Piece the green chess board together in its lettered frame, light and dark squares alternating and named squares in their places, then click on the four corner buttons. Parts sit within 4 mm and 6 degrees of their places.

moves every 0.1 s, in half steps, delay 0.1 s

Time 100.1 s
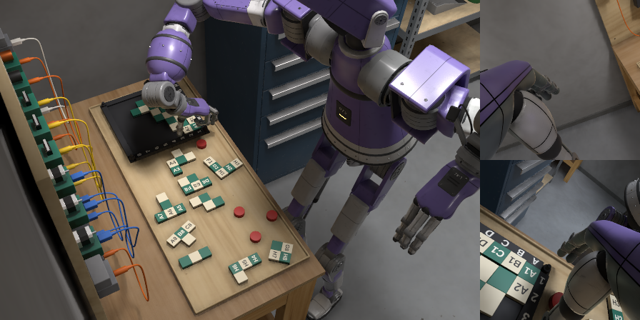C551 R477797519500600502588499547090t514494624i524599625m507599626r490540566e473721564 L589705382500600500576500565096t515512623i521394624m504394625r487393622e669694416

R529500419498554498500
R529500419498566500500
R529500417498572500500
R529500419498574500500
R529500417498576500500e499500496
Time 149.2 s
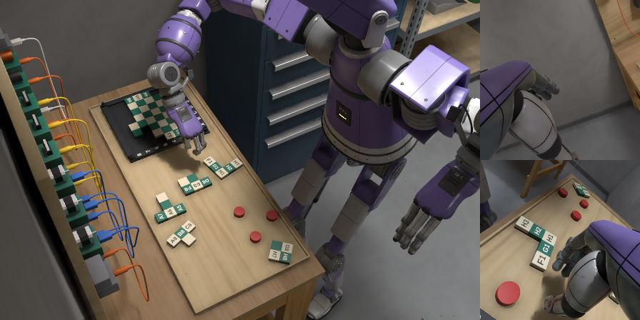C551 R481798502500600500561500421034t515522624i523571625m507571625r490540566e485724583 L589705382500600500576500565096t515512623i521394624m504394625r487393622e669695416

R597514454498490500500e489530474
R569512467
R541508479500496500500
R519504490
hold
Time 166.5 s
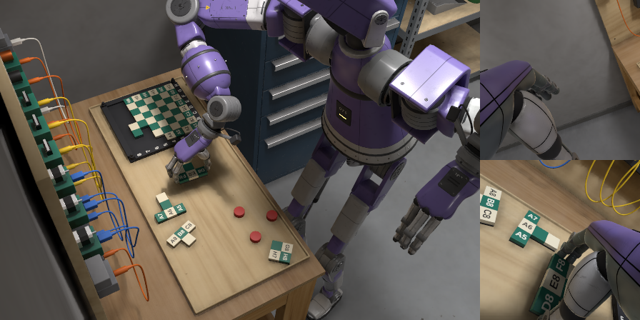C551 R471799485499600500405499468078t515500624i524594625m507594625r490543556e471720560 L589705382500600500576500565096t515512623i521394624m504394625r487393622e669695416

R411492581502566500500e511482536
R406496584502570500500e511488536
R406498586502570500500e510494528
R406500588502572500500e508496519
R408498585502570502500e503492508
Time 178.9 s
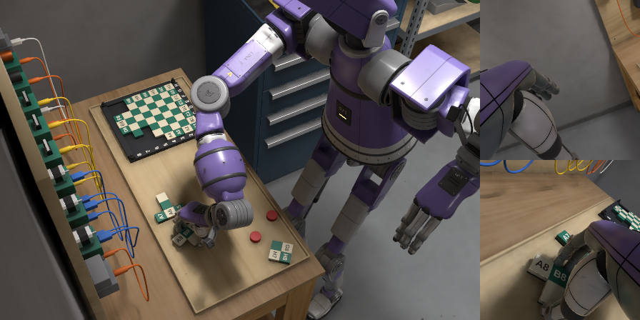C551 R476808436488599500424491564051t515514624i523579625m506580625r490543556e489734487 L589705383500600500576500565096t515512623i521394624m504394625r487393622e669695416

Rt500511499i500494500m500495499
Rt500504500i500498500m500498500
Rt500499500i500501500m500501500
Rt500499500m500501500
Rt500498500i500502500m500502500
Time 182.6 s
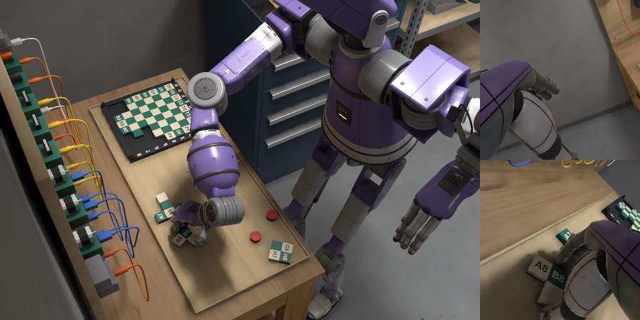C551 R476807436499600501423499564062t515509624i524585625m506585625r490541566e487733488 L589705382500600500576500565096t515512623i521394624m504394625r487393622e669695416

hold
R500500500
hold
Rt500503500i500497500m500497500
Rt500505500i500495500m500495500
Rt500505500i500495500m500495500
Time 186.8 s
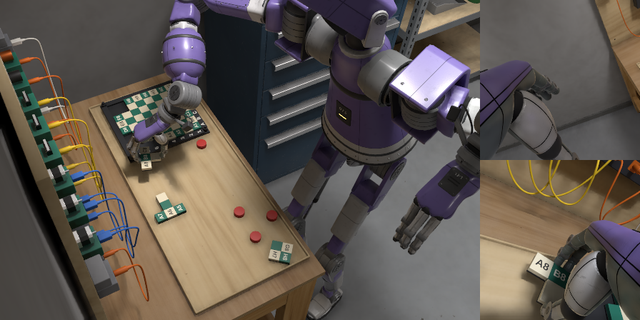C551 R442797499498600492404496472051t515514624i524579625m506579625r490542556e480713578 L589705383500600500576500565096t515512623i521394624m504394625r487393622e670694416

R450508586496464501500
R462512561496474501500
R475512537498484500500
R490510517
R497506506
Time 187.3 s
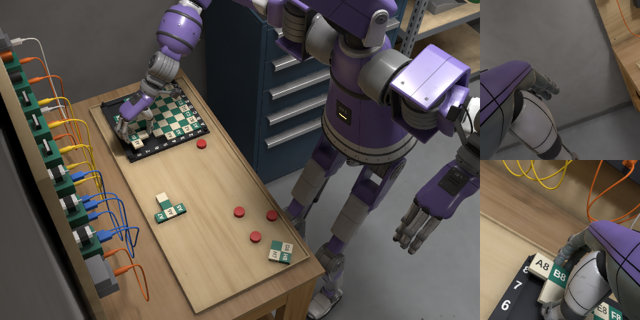C551 R432800516500599489414494449051t515514624i524579625m506579625r490542556e487713588 L589705383500600500576500565096t515512623i521394624m504394625r487393622e669694416

R500504502500500502500t502516498i499493499m500493499r499501499
hold
hold
hold
R495506495511504493500
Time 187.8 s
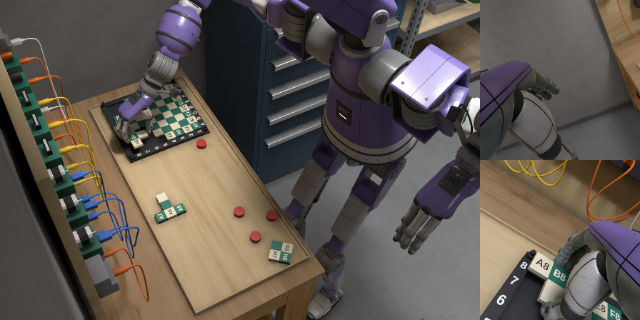C551 R432801517499599489414494449051t516514624i524579625m507579625r489543556e487713588 L589705383500600500576500565096t515512623i521394624m504394625r487393622e669694416

R489512492522508489500
R491510493517506492500
R498506498506502497500
R502506500
R502508502
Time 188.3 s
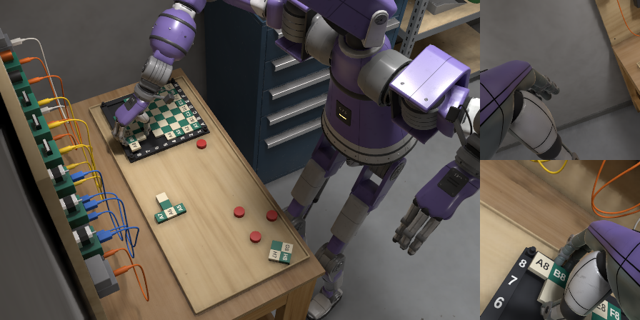C551 R431803516505600499412504452051t516514624i524579625m507579625r489543556e483713583 L588705382500600500576500565096t515512623i521394624m504394625r487393622e669694416

R500508502
R500506502
hold
hold
R500500502
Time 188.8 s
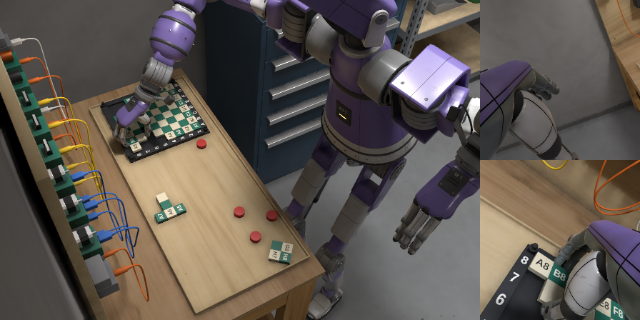C551 R431804516505600499412503452051t516514624i524579625m507579625r489543556e483714582 L589705382500600500576500565096t515512623i521394624m504394625r487393622e669694416

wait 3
R500498498
R502496498
R500496500
R497498504
R496498501t500515498
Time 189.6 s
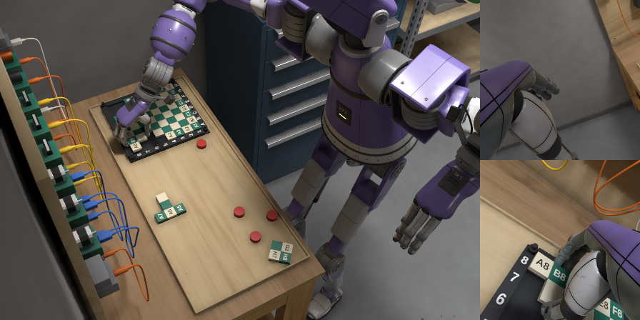C551 R431804517505600499412503452051t516514624i524579625m507579625r489543556e483713583 L589705382500600500576500565096t515512623i521394624m504394625r487393622e669694416

R496498499
R497500496
R499500496
R501500496
R503500496
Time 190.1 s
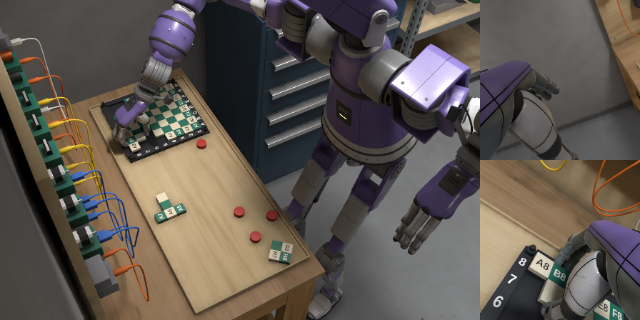C551 R430804516505600499412503452051t515514624i524579625m507579625r489543556e482713582 L589705382500600500576500565096t515512623i521394624m504394625r487393622e669694416

R504500499
R504502503
R501502504
R499504504
hold
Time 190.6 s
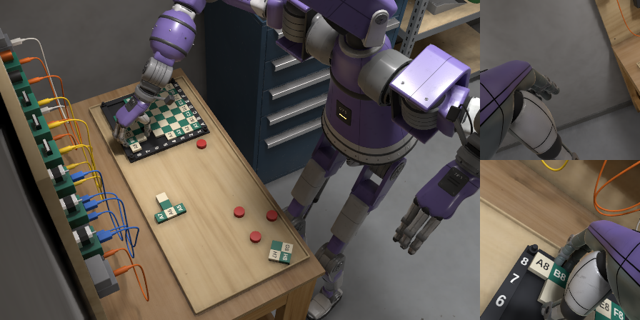C551 R431804516505600498412503452051t515514624i524579625m507579625r489543556e483714582 L589705382500600500576500565096t515512623i521394624m504394625r487393622e669694416

hold
hold
R502492500
R502482500
R500480500
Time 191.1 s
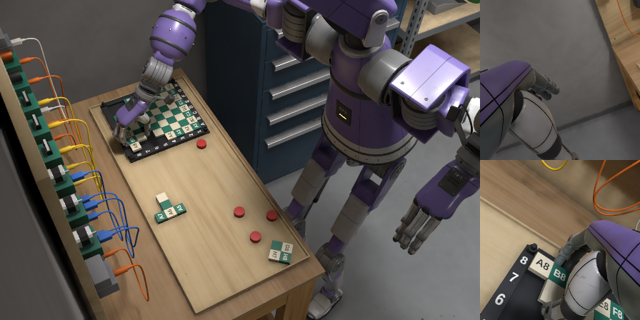C551 R431803517505600499412503452051t515514624i524579625m507579625r489543556e483713583 L589705382500600500576500565096t515512623i521394624m504394625r487393622e669694416

R500484500
hold
hold
hold
R500508500501500504500
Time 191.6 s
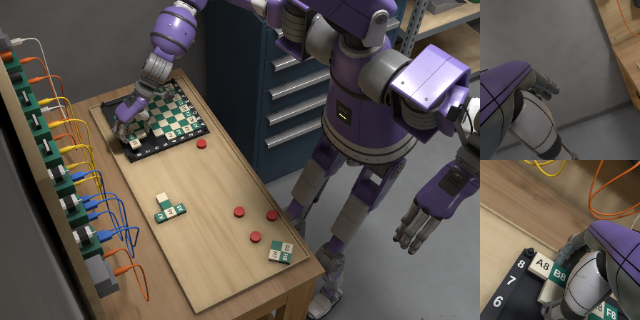C551 R431801517505600499412503452051t515514624i524579625m507579625r489543556e484713584 L589705382500600500576500565096t515512623i521394624m504394625r487393622e669694416

R500514500503498506500
R500514498
R500510498500500502500
R498508498
hold
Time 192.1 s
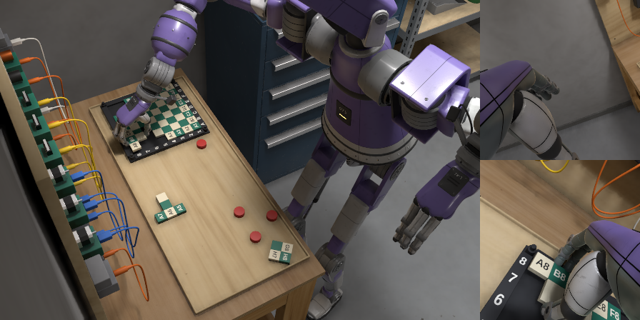C551 R431804516501600500413501451051t515514624i524579625m507579625r489543556e483714583 L589705382500600500576500565096t515512623i521394624m504394625r487393622e669694416

R500500498
R502498498
R504498501
R504500503
R501500504
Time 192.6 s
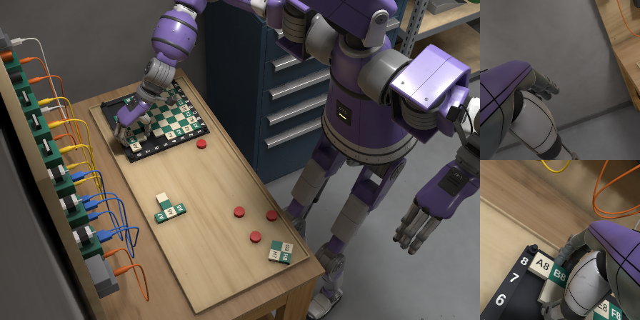C551 R431804516501600500413501451051t515514624i524579625m507579625r489543556e483714583 L589705382500600500576500565096t515512623i521394624m504394625r487393622e669694416

R499500504
R496500503
R496500501
R496500497
R497500496
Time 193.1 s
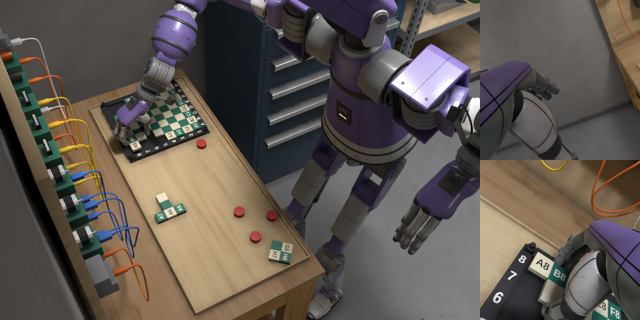C551 R431804517502600500413501451051t515514624i524579625m507579625r489543556e483714583 L589705382500600500576500565096t515512623i521394624m504394625r487393622e669694416

R501500496
R504500499
R504502503
R502504502
hold
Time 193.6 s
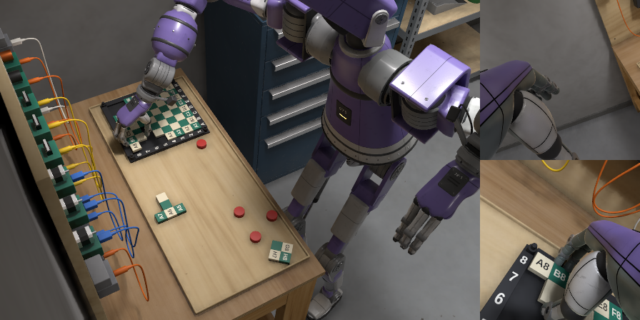C551 R431804517501600500413501451051t515514624i524579625m507579625r489543556e483714583 L589705382500600500576500565096t515512623i521394624m504394625r487393622e669694416

hold
hold
R500500500t501508499i500496500m499496499
Rt501500500i500499500m500499500
Rt500499500i500501500m500501500
Rt500499500i500502500m500502500
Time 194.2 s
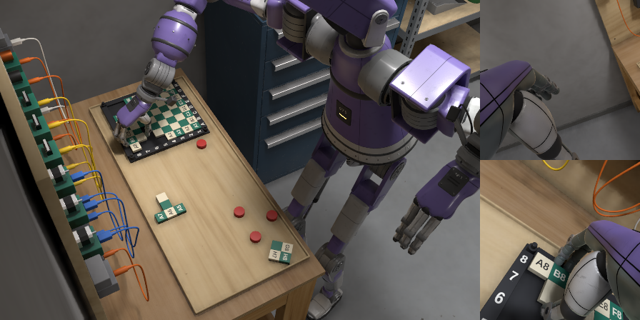C551 R431804517501600500413501451053t516512624i524580625m506580625r489543556e483714583 L589705382500600500576500565096t515512623i521394624m504394625r487393622e669694416

Rt500499500i500503500m500503500
Rt500498500i500503500m500503500
Rt499496500i500503500m500504500r500499502
Rr501498506
Ri500502500r501497506
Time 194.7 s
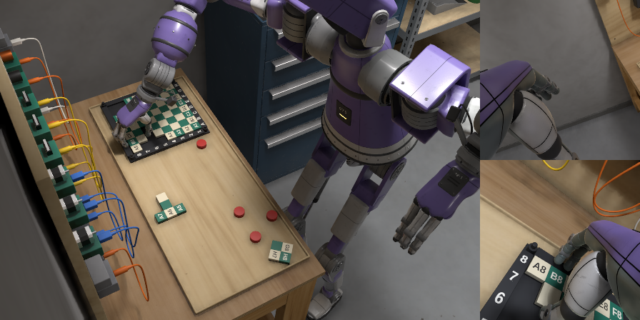C551 R431804517501600500413501451061t515509624i524584625m506585625r490542558e483714583 L589705382500600500576500565096t515512623i521394624m504394625r487393622e669694416

Rr500498507
Rr500499505
hold
R500498500
R500492500t500501500r500500501
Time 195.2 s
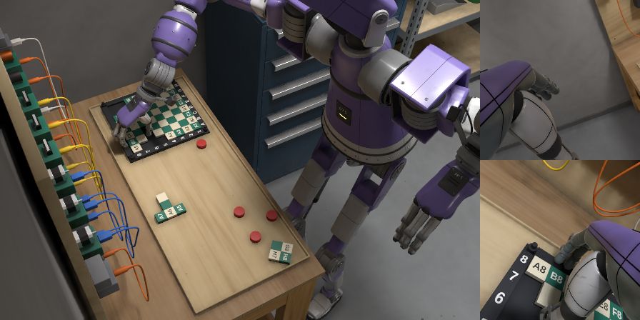C551 R431804517501600500413501451063t515508624i524585625m506585625r490540565e483714583 L589705382500600500576500565096t515512623i521394624m504394625r487393622e669694416

R500490500
hold
hold
hold
R500492500
R500484500
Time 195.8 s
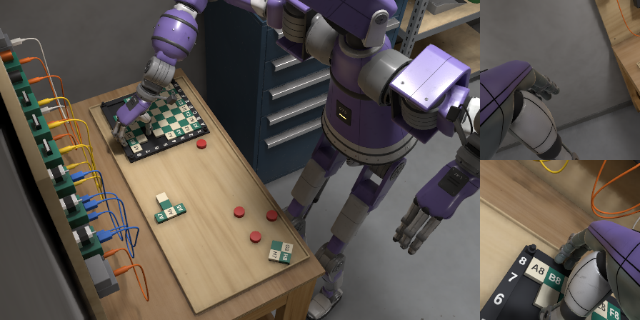C551 R431802517501600500413501451062t515508624i524585625m506585625r490540566e484713584 L589705382500600500576500565096t515512623i521394624m504394625r487393622e669694416

hold
R500496500
hold
hold
R502500500t500505500i500494500m500495500
R502500500500500502500
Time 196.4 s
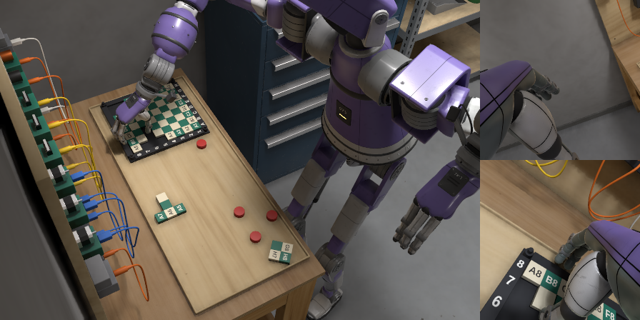C551 R431801517501600500413501451060t515509624i524584625m506585625r490540566e484713584 L589705382500600500576500565096t515512623i521394624m504394625r487393622e669694416

R502500500t500505500m500495500
R502500500502500502500t500504500i500495500m500495500
R502500500t500504500i500495500m500495500
Rt500504500i500495500m500495500
Rt500504500i500495500m500495500
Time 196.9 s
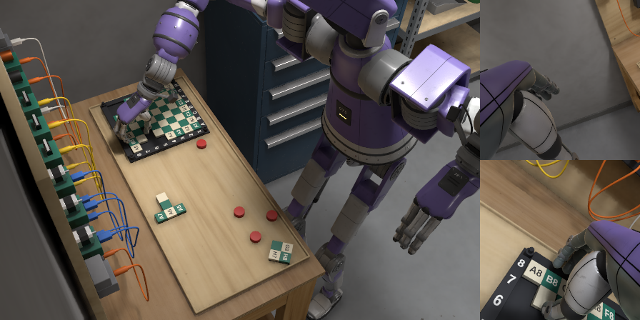C551 R431801517500600500413500451044t515516624i524575625m506576625r490540566e484713585 L589705382500600500576500565096t515512623i521394624m504394625r487393622e669694416

Rt500504500i500495500m500495500
Rt500504500i500495500m500495500
Rt500504500i500495500m500495500
Rt500504500i500495500m500495500
Rt500504500i500495500m500495500
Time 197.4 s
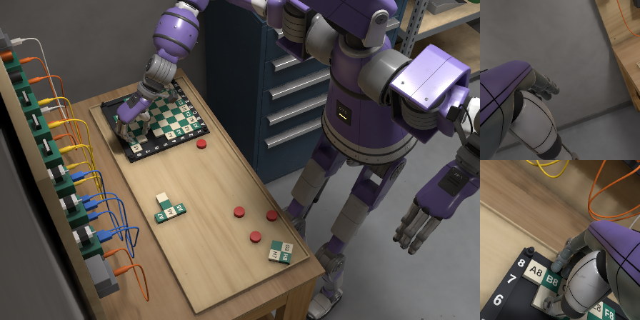C551 R431801517500600500413500451031t515522624i524568625m506568625r490540566e484713585 L589705382500600500576500565096t515512623i521394624m504394625r487393622e669694416

Rt500504500i500495500m500495500
Rt500504500i500495500m500495500
Rt500504500i500495500m500495500
Rt500505500i500495500m500495500
Rt500505500i500495500m500495500
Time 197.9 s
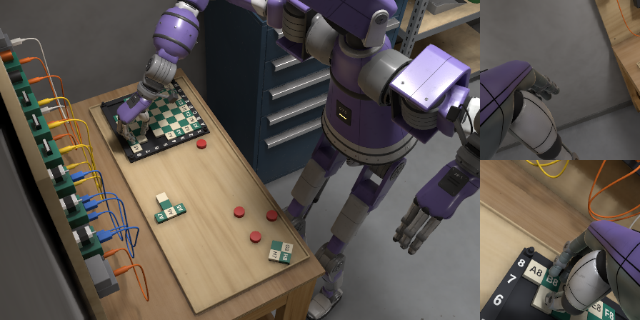C551 R431801517500600500413500451017t516528624i524560625m506561626r490540566e484713585 L589705382500600500576500565096t515512623i521394624m504394625r487393622e669694416

Rt499505500m500496500
Rt499505500
Rt500505500
Rt500501500m500499500
Rt501505498i499497499m500497498r500500499
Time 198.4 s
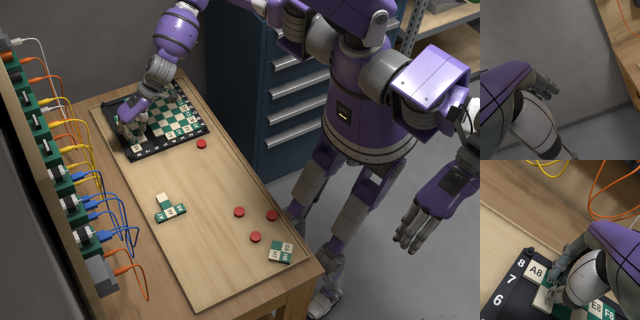C551 R431801517500600500413500451007t515535624i524557625m506557626r490540566e484713585 L589705382500600500576500565096t515512623i521394624m504394625r487393622e669694416

R500504500t500501500i499499500m500499500r500501500
R500512500t500506499i499497499m500498499r500500499
R500516500t501509497i499496498m500496498r500500497
R500516500t500500501i500501500m500501500r500500501
R500512500i501503501
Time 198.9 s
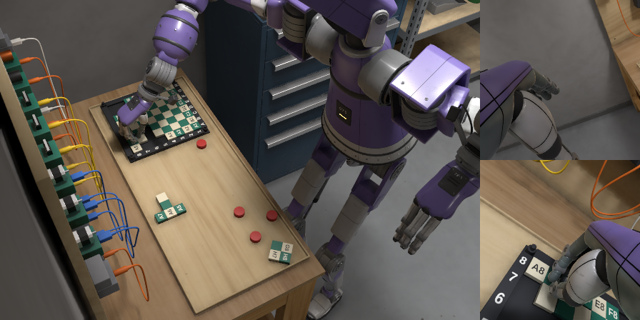C551 R431803517500600500413500451000t516542622i523553624m506553624r490540564e484714584 L589705382500600500576500565096t515512623i521394624m504394625r487393622e669694416

Rr500500502
hold
R498502500t500497500
R496502499
R494502499500502500500t500497500
R494502499
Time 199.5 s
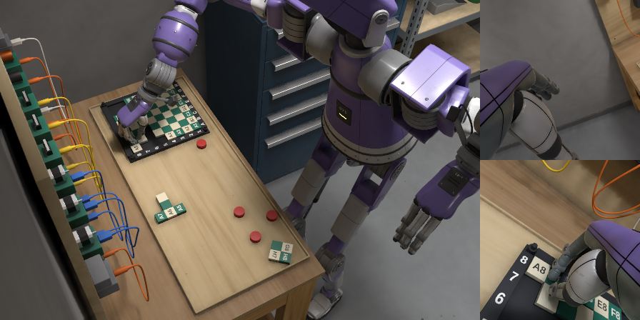C551 R431804516500600500413500451003t515538624i524556625m506556625r490540566e483714583 L589705382500600500576500565096t515512623i521394624m504394625r487393622e669694416

Rt499498500
R498500500
R500494502
R500486502t500502500i500499500m500499500
R500478500t501509498i499496499m500497499r500500498
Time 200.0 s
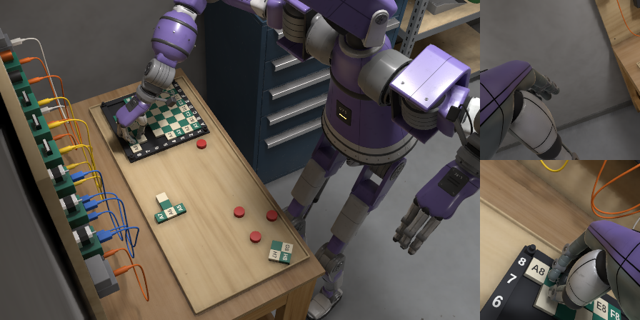C551 R430803517500600500412500452005t515535624i524556625m506556625r490540566e483714583 L589705382500600500576500565096t515512623i521394624m504394625r487393622e669694416

R500478498t502514496i499494498m500494498r500500497
Rt500499501i500502501m500502501r500500501
R500496500r500500502
Ri500503501
Rm500501500
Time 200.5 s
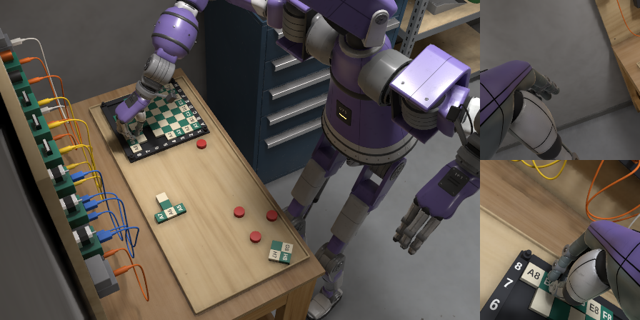C551 R430800516500600500412500452002t515539624i524556626m506556625r490540566e484713584 L589705382500600500576500565096t515512623i521394624m504394625r487393622e669694416

R504498503
R515494508
R532490518
R556488532
R573494540
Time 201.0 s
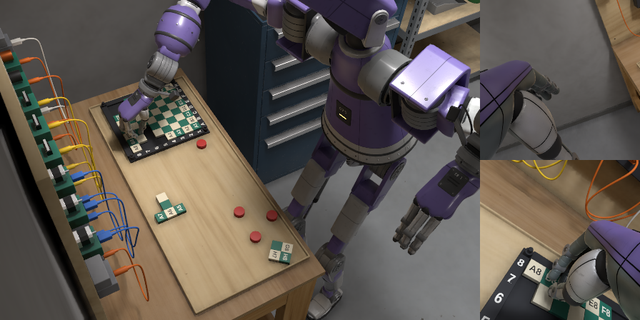C551 R435798519500600500412500452004t515537625i523556626m506556625r490540566e489713590 L589705382500600500576500565096t515512623i521394624m504394625r487393622e669694416

R579504543
R568514537e547500541
R547518526e533506527 Le500500500
R528516516
hold
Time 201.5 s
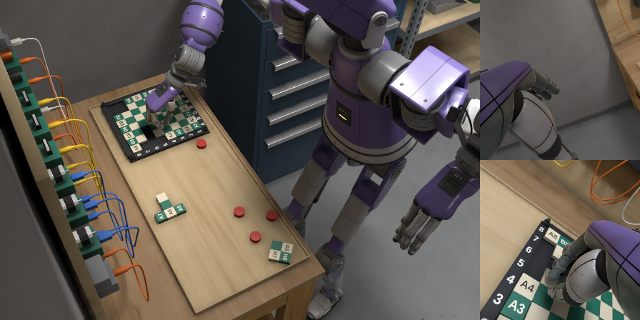C551 R451800528499600500412499452004t515537625i523556626m506556625r490540566e500713599 L589705383500600500576500565096t515512623i521394624m504394625r487393622e670694416

hold
hold
hold
R500508500
R500516500
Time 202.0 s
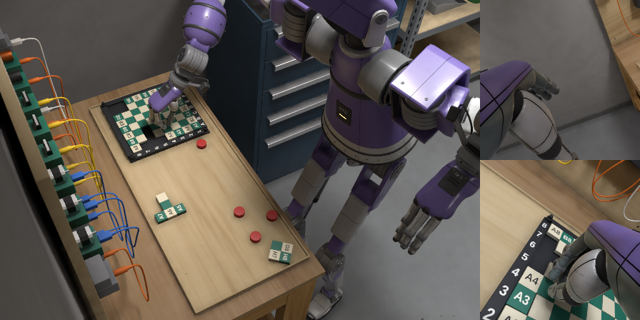C551 R452801528500600500412500452004t515537625i523556626m506556625r490540566e499713599 L589705383500600500576500565096t515512623i521394624m504394625r487393622e669694416

R500518500
R500514500
hold
hold
R502504502
R502504502500498500500
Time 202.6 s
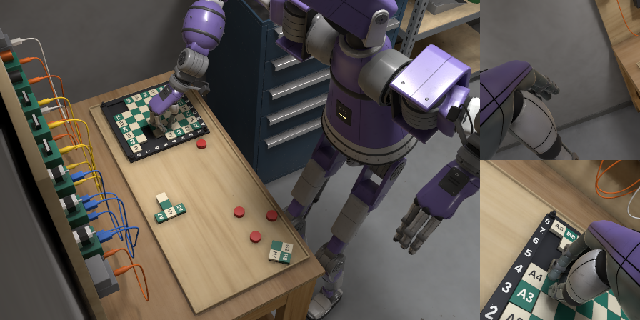C551 R452804528500600500412500452004t515538625i523556626m506556625r490540566e498713598 L589705382500600500576500565096t515512623i521394624m504394625r487393622e669694416

R503504504
R503504506t500499500
R503504504
R501502504
R502498502
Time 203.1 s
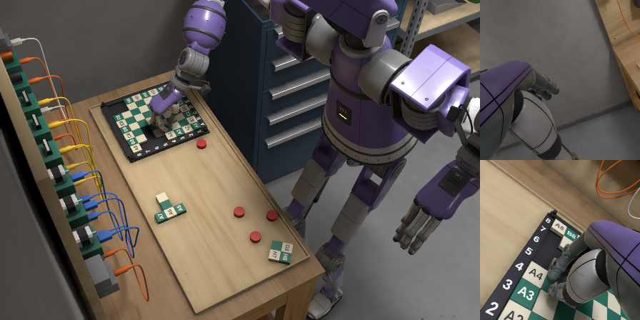C551 R453804529500600500413500451003t515538624i523556626m506556625r490540566e499713598 L589705382500600500576500565096t515512623i521394624m504394625r487393622e669694416

R502492502t500498500
R500480500500498500500t500499500
R500476500
R500484500
R500494500
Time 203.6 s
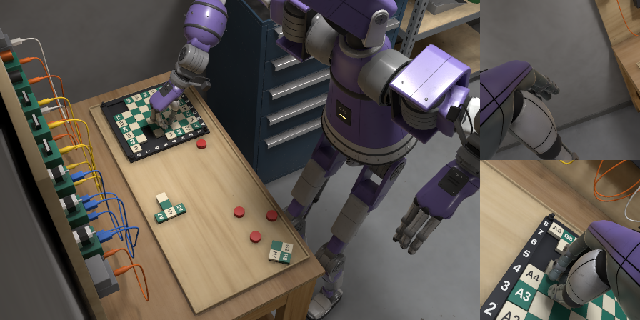C551 R453800529500600500413500451005t515537624i523556626m506556625r490540566e501712600 L589705382500600500576500565096t515512623i521394624m504394625r487393622e669694416

hold
hold
R500498498t500497500i500503500m500503500
R501494492t500492500i500509500m500509500
R501492474t500487500i500514500m500514500
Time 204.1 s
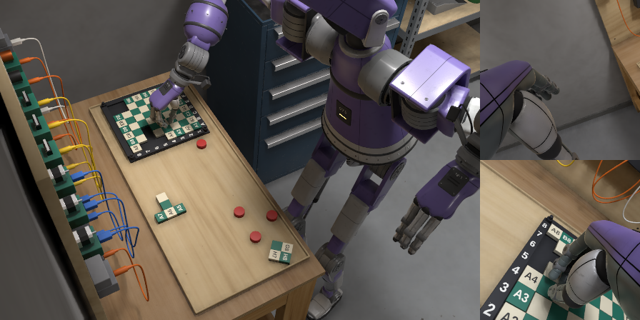C551 R453799529500600500413500451010t515534624i523559626m506559625r490540566e501712600 L589705383500600500576500565096t515512623i521394624m504394625r487393622e669694416

R502490452t500488500i500512500m500512500
R504492424
R507494404t500497500
R509496386
R510498382
